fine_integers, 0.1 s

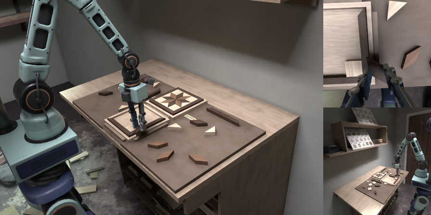R 361 -66 86, -1 -2 -100, 20 -98 1, 30. Base. Camera -132 -950 736, 49 71 -50, 78 -61 -10
36104,-6642,8596,31100,3213,-151,2999,0,0,0

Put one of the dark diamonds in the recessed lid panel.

37102,-918,8388,31304,1266,-103,2037,4,12,-2
